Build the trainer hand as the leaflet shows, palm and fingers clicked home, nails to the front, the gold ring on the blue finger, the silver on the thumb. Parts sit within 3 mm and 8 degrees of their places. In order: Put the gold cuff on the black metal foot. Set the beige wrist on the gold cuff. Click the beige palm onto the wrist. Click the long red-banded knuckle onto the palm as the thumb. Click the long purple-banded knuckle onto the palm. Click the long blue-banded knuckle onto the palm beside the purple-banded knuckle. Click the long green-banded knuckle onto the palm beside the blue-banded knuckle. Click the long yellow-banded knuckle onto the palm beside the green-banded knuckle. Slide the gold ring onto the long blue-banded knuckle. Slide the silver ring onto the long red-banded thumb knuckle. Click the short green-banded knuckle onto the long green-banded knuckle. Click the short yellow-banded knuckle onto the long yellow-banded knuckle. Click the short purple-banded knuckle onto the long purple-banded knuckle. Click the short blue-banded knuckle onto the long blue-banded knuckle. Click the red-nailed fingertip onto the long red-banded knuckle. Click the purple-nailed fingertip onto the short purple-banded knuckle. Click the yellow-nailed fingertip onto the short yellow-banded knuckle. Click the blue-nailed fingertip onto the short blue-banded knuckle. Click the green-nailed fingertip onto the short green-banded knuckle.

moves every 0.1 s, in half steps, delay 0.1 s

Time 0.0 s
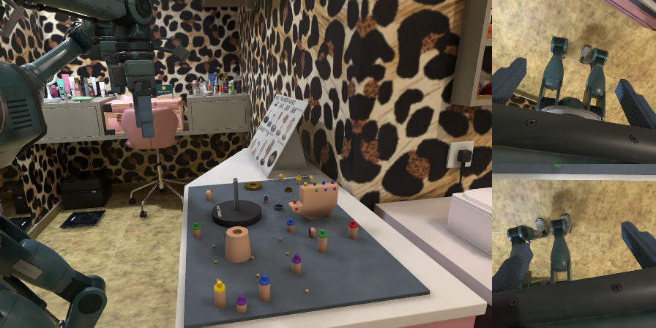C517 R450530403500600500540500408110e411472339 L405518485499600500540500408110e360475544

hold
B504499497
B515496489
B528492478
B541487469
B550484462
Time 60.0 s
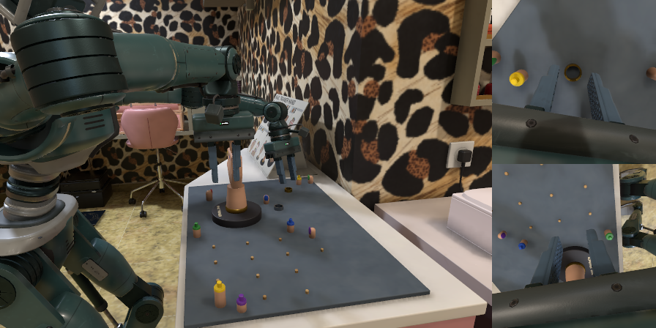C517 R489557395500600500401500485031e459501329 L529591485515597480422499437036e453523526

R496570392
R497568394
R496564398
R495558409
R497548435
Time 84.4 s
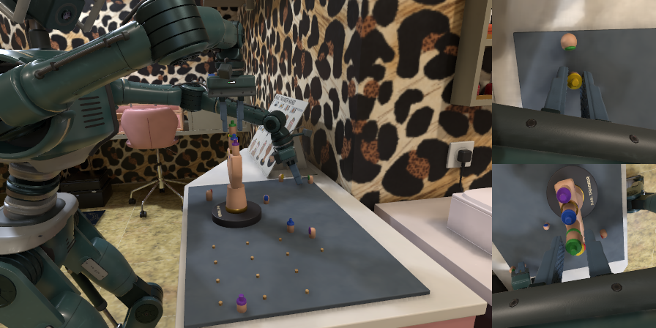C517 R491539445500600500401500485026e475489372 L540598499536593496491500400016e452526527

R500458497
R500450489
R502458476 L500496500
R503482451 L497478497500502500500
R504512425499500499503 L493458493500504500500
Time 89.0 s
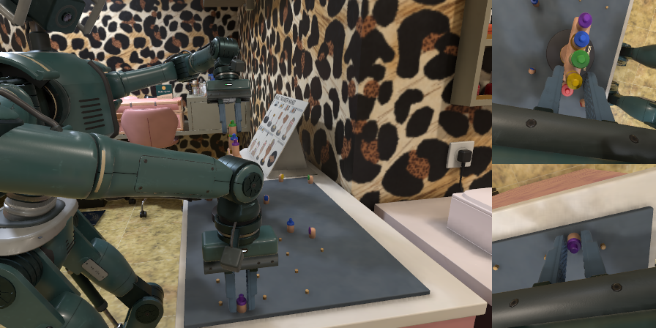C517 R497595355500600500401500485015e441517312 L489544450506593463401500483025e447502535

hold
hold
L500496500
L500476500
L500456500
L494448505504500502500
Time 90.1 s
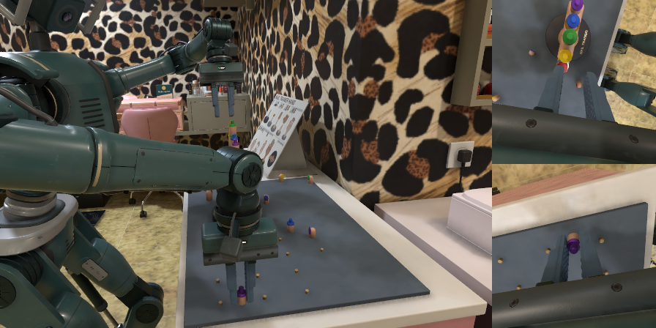C517 R497590356500600500401500485015e440516312 L483535457504597475402499480025e444494536

R497432588 L466606537518494505500
R498430598 L469614534517496504500
R496428602e559462549 L470618530517496504500
R494428603e559458555 L475620526514496503500e507540502
R496426602 L478612523511498503500e506538503
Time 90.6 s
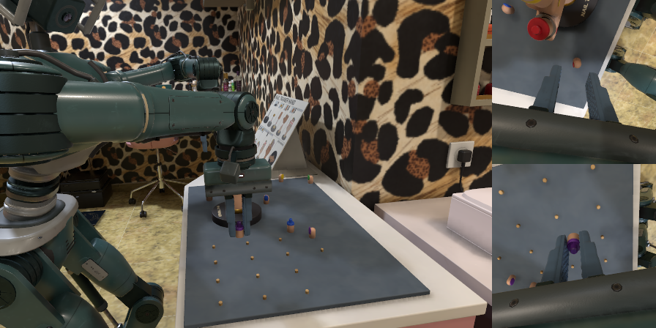C517 R496572380500600500401500485015e452509320 L474562467502600492403500475031e443503540

R496428602 L479600519508498503500
R496428602 L485576514507498502500
R496428602 L491550508
R494426603 L496524504503500500500
R495430600
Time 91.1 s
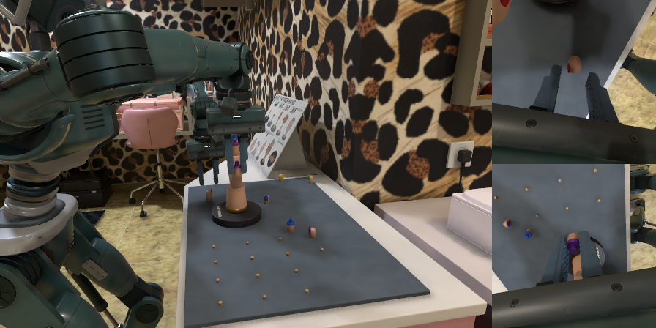C517 R495551408500600500401500485015e466498339 L469586471500600499404500474031e444512540

R496436593e524456584
R497448582
R498472559
R499494537
R501502518
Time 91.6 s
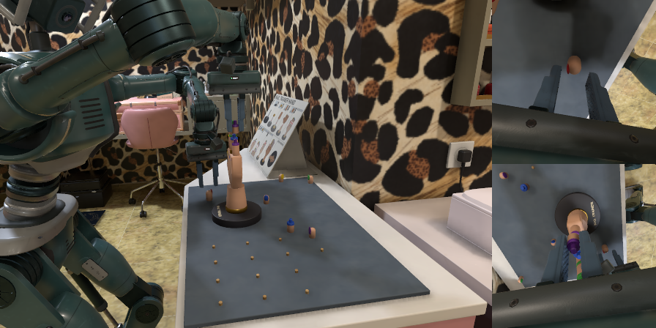C517 R493536431500600500401500485015e472489360 L469587471500600500404500474031e445512540

hold
hold
hold
R499512499
R499524499
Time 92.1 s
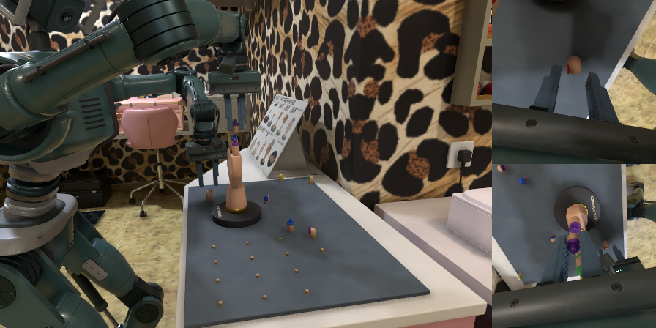C517 R494537433500600500401500485015e473489362 L469587471500600500404500474031e445512540

R500526500
R500520500
R500514500
R500516500
R501520501
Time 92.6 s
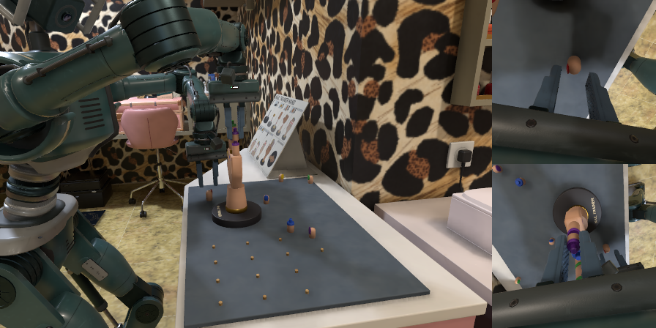C517 R493542433500600500401500485015e474491362 L469587471500600500404500474031e445512540

R500518500
hold
R501518501
hold
hold
R501508499
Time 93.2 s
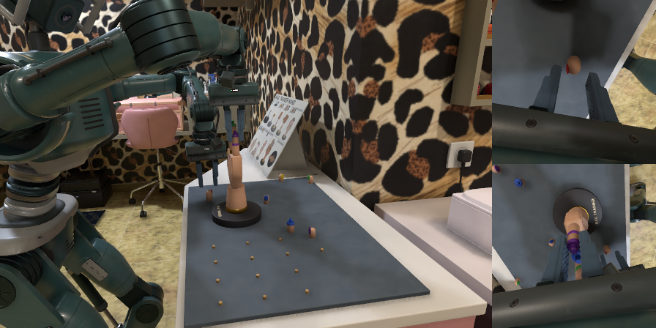C517 R493543433501600500401500485015e474492361 L468587471500600500404500474031e445513540

R501502499501500501510
R501500499500500500509
hold
hold
R499494501
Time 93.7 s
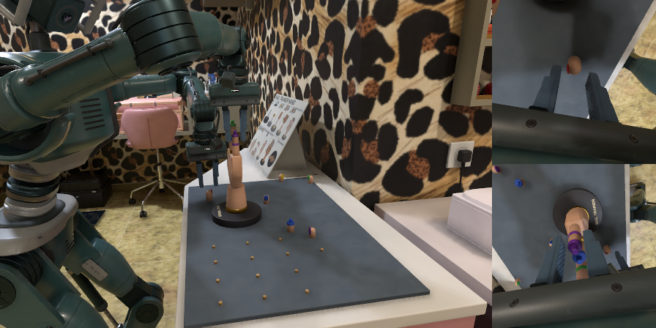C517 R493543433500600500401500485024e474492361 L469587471500600500404500474031e445513540

R500476500
R501456499
R507446499
R516448494
R542466483
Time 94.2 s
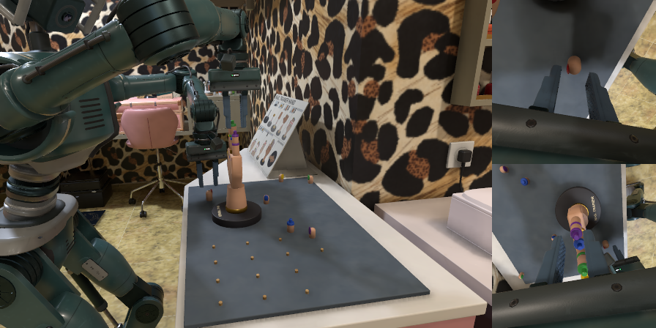C517 R494533433500600500401500485024e473489362 L469587471500600500404500474031e445512540

R563488474500500500505
R566512472e503508500
R559530475
R550560481500500500500 L500500500
R545590481
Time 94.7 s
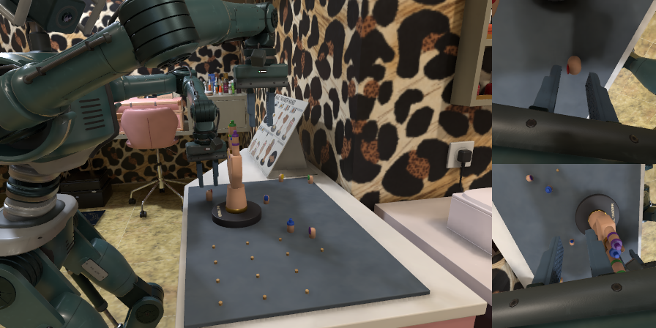C517 R509535426500600500401500485029e473490362 L469587471500600500404500474031e445513540

R540606482
R539610483
R536614486
R533616486
R527608488
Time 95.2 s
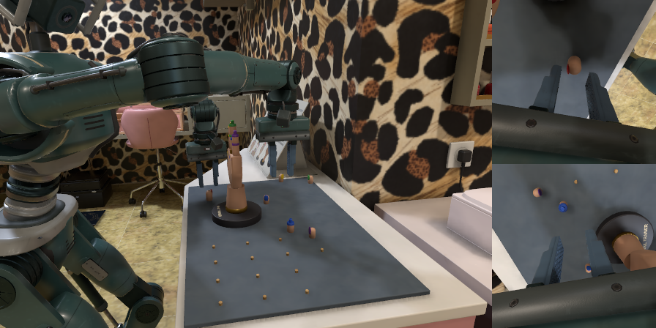C517 R520565421499600500401499485029e477504361 L469587471500600500404500474031e445513540

R523596490
R516572494e505528512
R507546499
R503522500
hold
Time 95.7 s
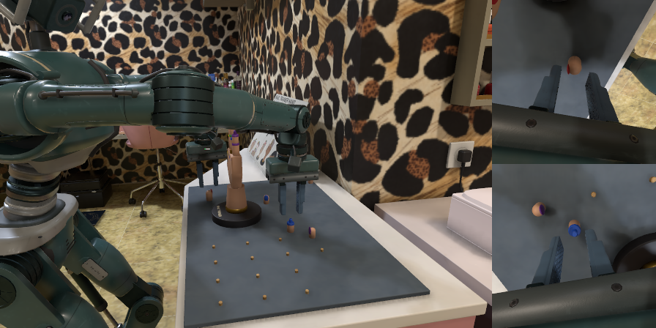C517 R525585420500600500401500485029e478514364 L469587471500600500404500474031e445512540

hold
hold
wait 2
R499522499500498500500
R497544500
R499548501
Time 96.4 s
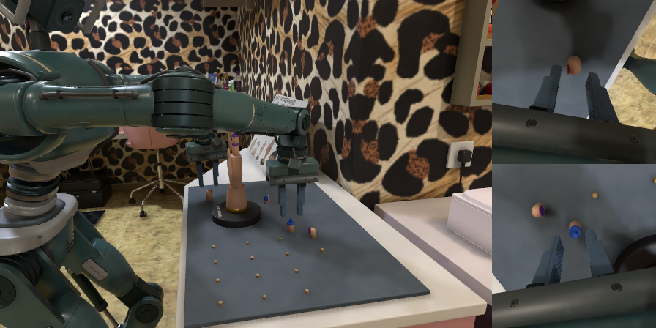C517 R525586419500600500401500484029e478516364 L469587471500600500404500474031e445512540

R501536501500500500471
R500520500
hold
hold
R500496500
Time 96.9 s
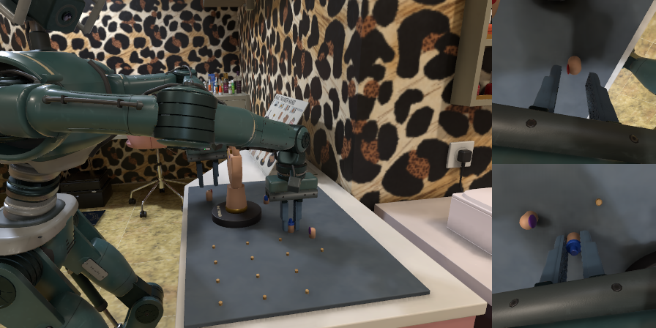C517 R525595419500600500401500484017e478520365 L469587471500600500404500474031e445512540

R500476500
R496450501
R484420509
R471398519
R462386524
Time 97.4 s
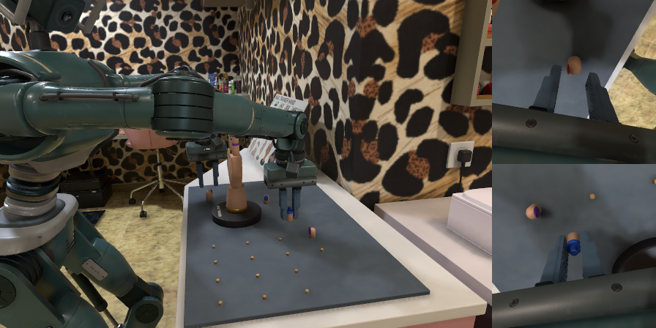C517 R523584420500600500401500484016e478515363 L469587471500600500404500474031e445512540

R459384524
R455386525
R452386528
R448388532e488438514
R443392533
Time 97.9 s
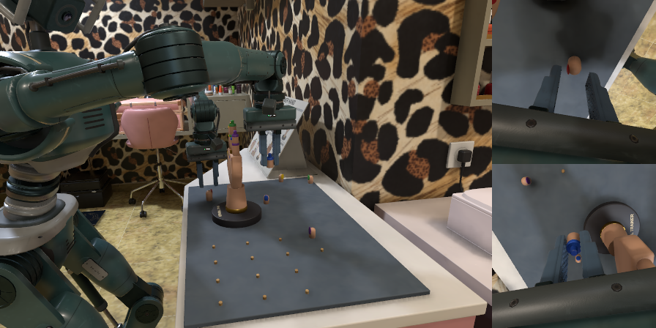C517 R512553427500600500401500484016e476500362 L469587471500600500404500474031e445512540

R438404536
R435422538
R443454533
R458486525
R477514513
